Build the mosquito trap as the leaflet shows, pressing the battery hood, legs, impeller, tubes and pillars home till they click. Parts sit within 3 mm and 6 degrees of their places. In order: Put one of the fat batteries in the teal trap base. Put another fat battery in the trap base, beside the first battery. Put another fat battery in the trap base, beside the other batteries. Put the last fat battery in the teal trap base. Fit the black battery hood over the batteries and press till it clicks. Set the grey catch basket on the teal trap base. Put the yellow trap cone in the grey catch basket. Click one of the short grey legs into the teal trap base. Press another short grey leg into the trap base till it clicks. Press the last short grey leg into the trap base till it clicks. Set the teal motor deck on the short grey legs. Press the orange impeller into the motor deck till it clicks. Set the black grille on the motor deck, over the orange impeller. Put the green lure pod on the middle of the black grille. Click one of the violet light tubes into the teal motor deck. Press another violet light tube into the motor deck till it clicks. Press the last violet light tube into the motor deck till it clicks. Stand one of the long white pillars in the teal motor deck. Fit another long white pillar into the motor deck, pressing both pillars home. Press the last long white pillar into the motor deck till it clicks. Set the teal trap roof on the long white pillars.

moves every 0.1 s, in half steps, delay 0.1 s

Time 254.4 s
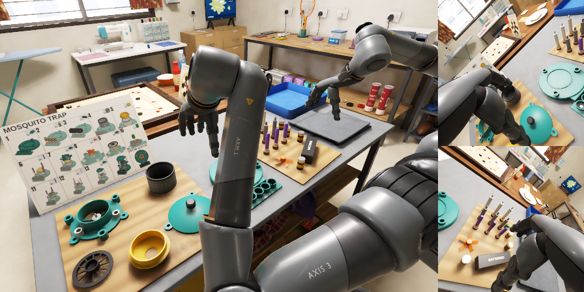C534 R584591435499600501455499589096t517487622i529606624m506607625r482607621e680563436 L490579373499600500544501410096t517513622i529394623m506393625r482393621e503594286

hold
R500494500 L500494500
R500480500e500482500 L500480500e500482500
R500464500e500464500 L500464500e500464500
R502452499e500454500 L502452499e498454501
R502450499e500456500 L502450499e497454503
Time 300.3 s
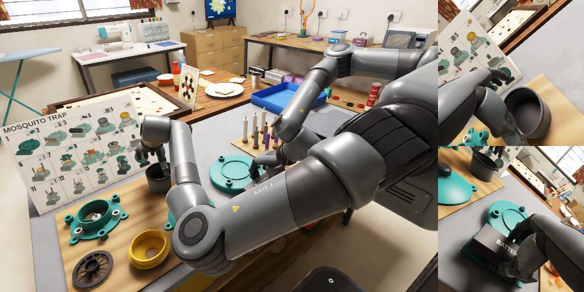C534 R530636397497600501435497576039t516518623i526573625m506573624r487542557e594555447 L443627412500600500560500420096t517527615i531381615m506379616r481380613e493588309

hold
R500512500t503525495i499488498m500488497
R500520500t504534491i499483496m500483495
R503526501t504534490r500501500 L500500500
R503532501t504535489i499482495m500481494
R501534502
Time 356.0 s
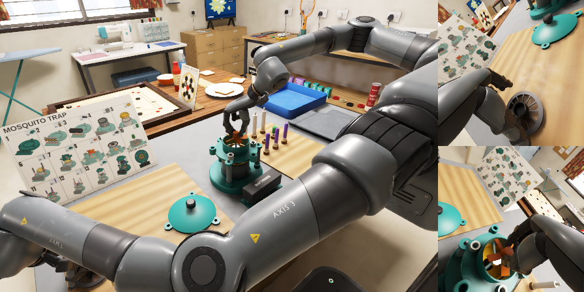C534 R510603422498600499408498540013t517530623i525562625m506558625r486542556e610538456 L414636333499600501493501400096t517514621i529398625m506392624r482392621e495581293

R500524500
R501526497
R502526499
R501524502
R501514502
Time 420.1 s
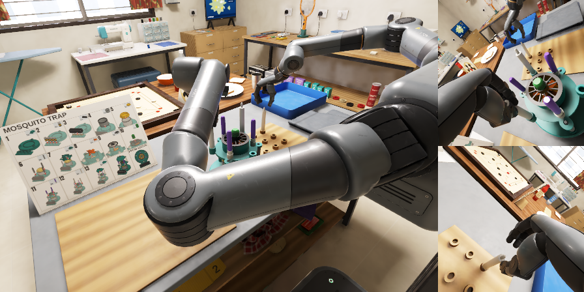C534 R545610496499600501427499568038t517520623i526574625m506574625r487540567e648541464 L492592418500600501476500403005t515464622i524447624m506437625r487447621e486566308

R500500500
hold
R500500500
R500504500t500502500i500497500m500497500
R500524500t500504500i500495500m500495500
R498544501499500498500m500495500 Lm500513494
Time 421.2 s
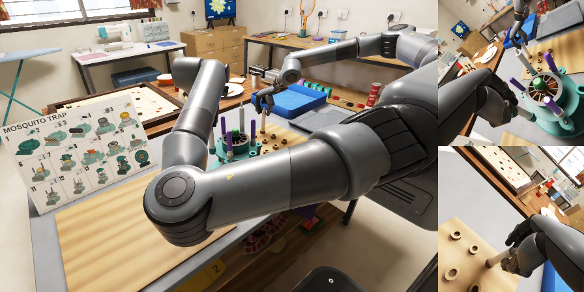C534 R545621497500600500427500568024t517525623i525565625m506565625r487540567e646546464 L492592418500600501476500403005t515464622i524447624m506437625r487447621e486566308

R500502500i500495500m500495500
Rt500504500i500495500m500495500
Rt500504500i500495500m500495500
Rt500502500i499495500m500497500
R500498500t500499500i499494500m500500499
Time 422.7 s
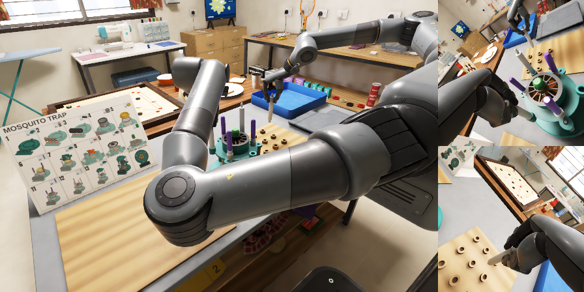C534 R550596476499600502414498551010t517531624i524556625m506557625r487540560e660535461 L492592418500600500476500403005t515464622i524447624m506437625r487447621e486566308

R500460402500478500500e509474491
R494464403500480500500r500501498
R487466402498478501500
R480470401498478501500t501513496i500494498m500492496r500501499
R474474403500478500500t500512497m500493497
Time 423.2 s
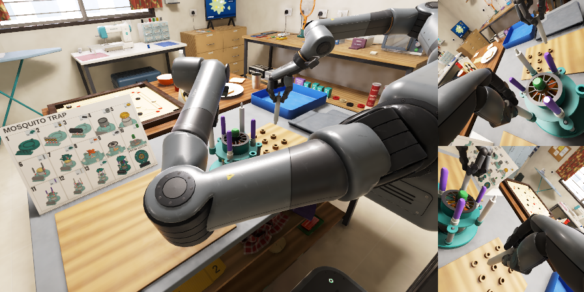C534 R549586449498600502405497532009t517531623i524556625m506557625r487542557e659530459 L492592418500600500476500403005t515464622i524447624m506437625r487447621e486566308

R466476405500476500500t500511497i500495498r500501499
R458480407500476500500t500512497
R452484410500478500500e427488504
R445488414501478502500e419486499
R439494415501476502500t501513496e416492496
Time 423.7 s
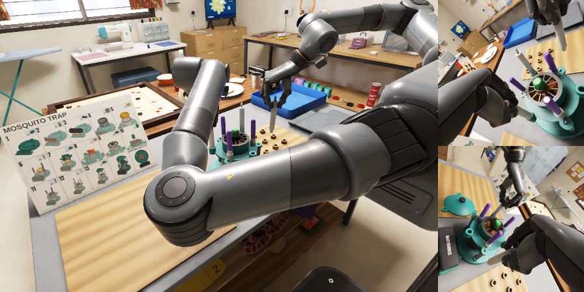C534 R540581426497600503401497514010t516531624i524556624m506557625r486543556e645527461 L492592418500600500476500403005t515464622i524447624m506437625r487447621e486566308

R438504420499474503500e413502491
R439516431499474503500t501514496i500494498m500492496 Lt506471487i499517492
R456528453499480503500t501515496i499493498m500491496
R476536477499486503500t501516495m500490495
R492524493
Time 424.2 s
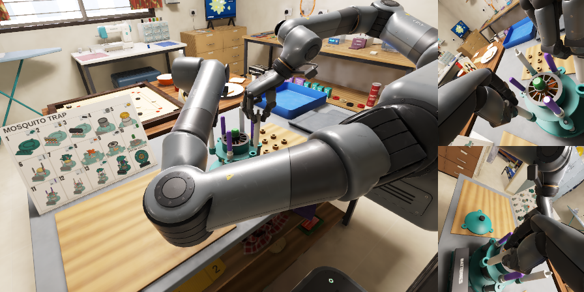C534 R524583406496600502400496491009t517531624i524556625m506557625r486543556e623528459 L491592418500600500476500403005t515464622i524447624m506437625r487447621e486566308

R500510500500498500500
hold
R500500500
hold
R496502500501500497500
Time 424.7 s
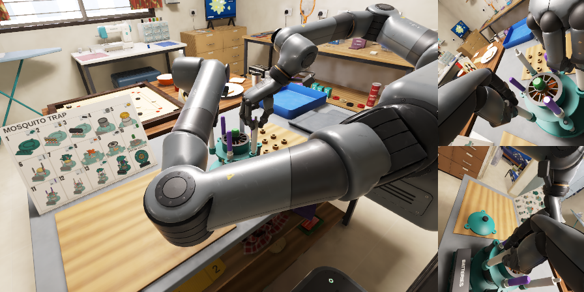C534 R523587405495600502401496488009t517531623i524556625m506557625r486543556e622530459 L491592418500600500476500403005t515464622i524447624m506437625r487447621e486566308

R491506500
R492512502501500497500
R496518502
R500520500
R502518499
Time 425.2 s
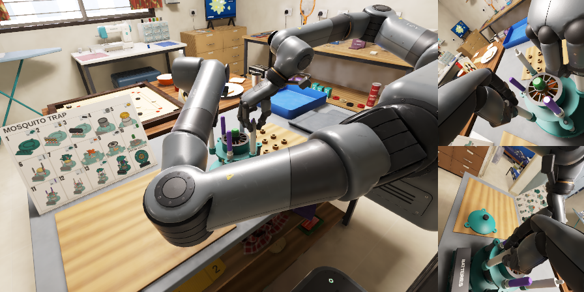C534 R522589405497600503401498488009t517531623i524556625m506557625r486543556e620531458 L491592418500600500476500403005t515464622i524447624m506437625r487447621e486566308

R500512500
hold
hold
hold
R499512503t503524491i499488495m500486493r500500501 L495506503
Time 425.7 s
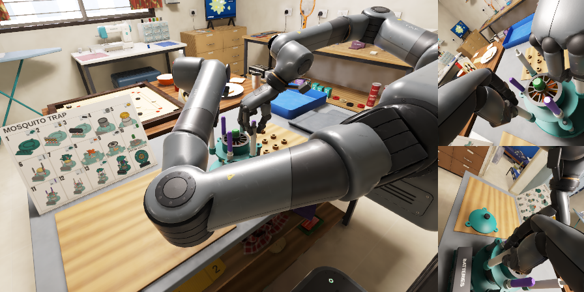C534 R522591405497600503401497488009t517531623i524556625m506557625r486543556e619532458 L492592418500600500476500403005t515464622i524447624m506438625r487447621e486566308

R499520503t504533486i499484493m500482490 L495512503498500501500
R499526503 L495516503
R497532504t504533485 L493520504
R498532505i499484492m500483491r500500499 L493520504
R498532505
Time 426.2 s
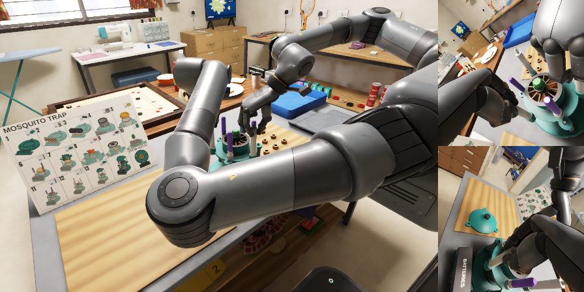C534 R523592405496600503401496488007t517532623i524554624m506557624r486543557e619533458 L492593418499600501476501403005t515464622i524448624m506438624r487447621e486566308

L493520504
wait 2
R496520505 L493512504
R496508505 L493506504
R496500505 L493502504
R497494504 L495500503499500498500
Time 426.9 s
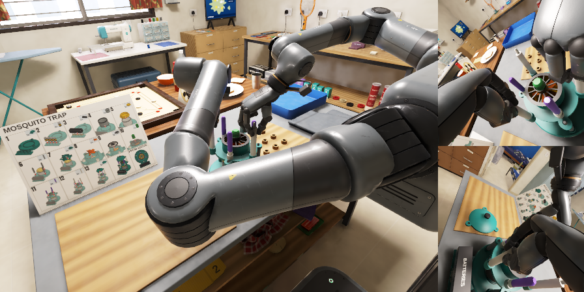C534 R523592405497600503401497488007t517532623i524554624m506557624r486543556e619533458 L492593418499600500476500403005t515464622i524448624m506438624r487447621e486566308

R497494504 L495498503
Rt504530487i499486494m500484492
Rt503523492i499489496m500487494
hold
hold
hold
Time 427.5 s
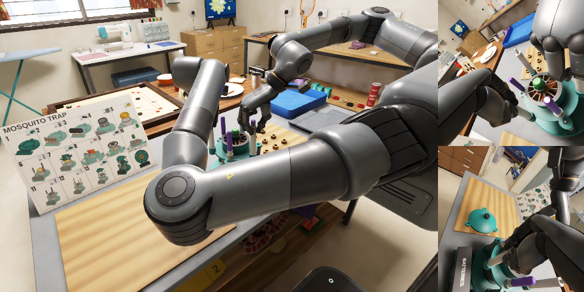C534 R522591405497600503401498488008t517532623i524555624m506557625r486543556e619532458 L492592418500600500476500403005t515464622i524448624m506438625r487447621e486566308

hold
R499504503
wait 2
Rt503527489i499487494m500485493
Rt503530487i499485493m500484492
Rt501516495i499492497m500492496 Lt503484495i499508497m500507498
R498506501t500499500i500501500m500500501 Lt500501500i500501500m500501500
Rm500501500 Li500499500m500499500r500499500
Rt500499500i500502500m500502500 Lt500501500i500499500m500498500r500498500
Rt500499500i500502500m500502499 Lt500501499i500498499m500498499r500497500
Rt500498500i500503500m500503500 L496498502t500502500i500497500m500497500r500496500
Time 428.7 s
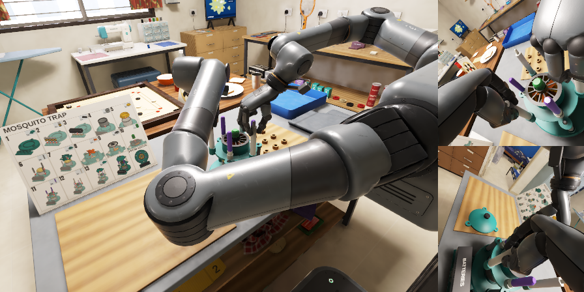C534 R522592405497600503401498488012t517530623i524557624m506559625r486543556e619533459 L492592418500600500476500403009t515467623i524446624m506436625r487447621e486566308

R499500503t500492500i501512500m500510500r500499504 L497480504t501508500i501486500m500492500r499487500
R500494500t500487500i502518500m500514500r500499505 L499454503t502515500i502478500m500487500r498483500
R500478500t500483500i502519500m500517500r500500506 L497434495500504500500t502519500i503472498m500484500r498480500
R502454499t500483500i502518500m500517500r500499506 L496424484500510500500t501518501i502480500m500483500r498480500
R505434504500504500500t500483500i502516500m500517500 L486442462500518500500t500511501i501490501m500490500
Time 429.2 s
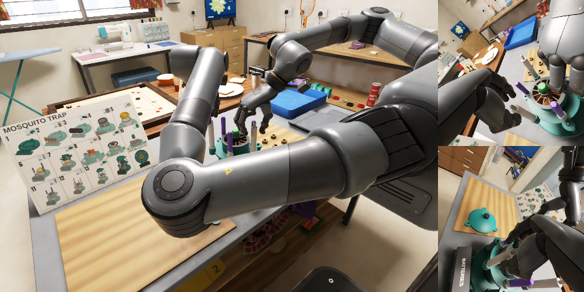C534 R522590406497600503401498488040t517517624i526574625m506574625r487542561e620532458 L491584418500600500475500403041t516481623i526424624m506423625r485428621e485563310

R509424513500512500500t500485500i501515500m500516500r500499504 L473476430500526500500t500505500i500498501m500497499
R526430534500520500500t500492500i501510500r500499502 L463510408502528499500m500501500
R546444559499524498500e565468503 L460534403500528500500i500501500
R559458577499528498500 L465552407497528499500m500501500
R564468588500528500500 L469564414497526499500
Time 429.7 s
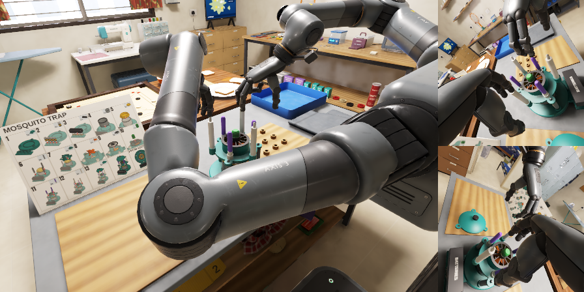C534 R529572415498600503400498504080t517498624i528594625m506595625r487540567e634523459 L482581397500600501452500412060t517491623i527415624m506414625r484415621e490559293

R566476591499526498500 L469576423500524500500
R566482591499526498500 L470584430500524500500e522524465
R564486588499526498500 L476594440497522499500e517526477
R566490587499524498500 L484602454497518499500e515532485
R565492590499524498500 L492608473498512501500e513536491
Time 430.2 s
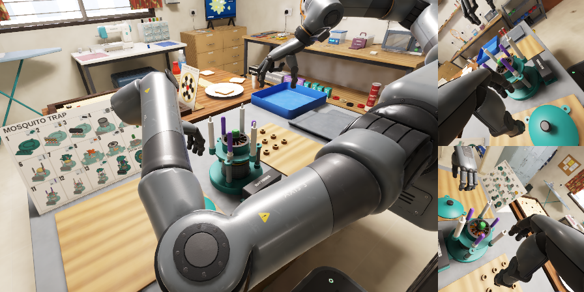C534 R546566437499600502404498527080t517499624i528595625m506595625r487540567e654524458 L476600380500600501435501424060t517491623i527415625m506415624r484415621e495565285

R565494590499524498500 L496610489498506501500e509538500
R565496590500526500500 L498598496
R567498589500526500500 L500576500
R568500590499524498500 L502548499
R568502590499524498500 L502520499
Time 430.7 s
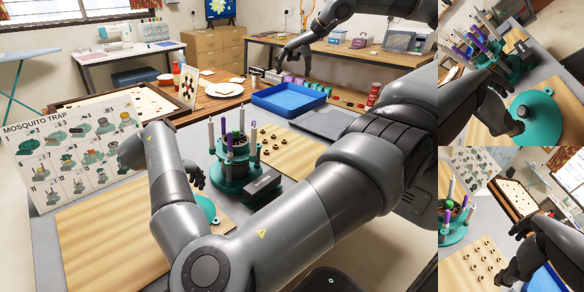C534 R563565462499600502413498548080t517499624i528595625m506595625r487540567e674526452 L474627376501600500431501428060t517491623i527415625m506415624r484415621e498575285

R567506589500526500500
R565510590500528500500
R564518588500528500500
R563526584500530500500
R550536566499528498500
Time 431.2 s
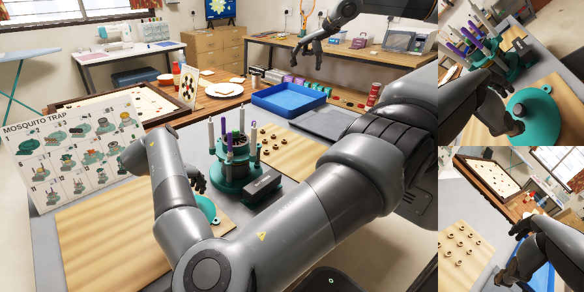C534 R582567486499600501427499568080t517499624i528595625m506595625r487540567e685528446 L474629376500600500431501428060t517491623i527415625m506415624r484415621e498576285

R530544538501520497500 L500500500
R511536517502512499500
R503518505
hold
hold
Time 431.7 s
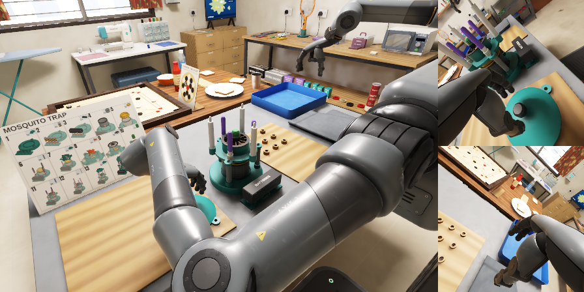C534 R589576496500600500439499579080t517499624i528595625m506595625r487540567e687529445 L474629376500600500431501428060t517491623i527415625m506415624r484415621e498576285

hold
hold
hold
R501498497
hold
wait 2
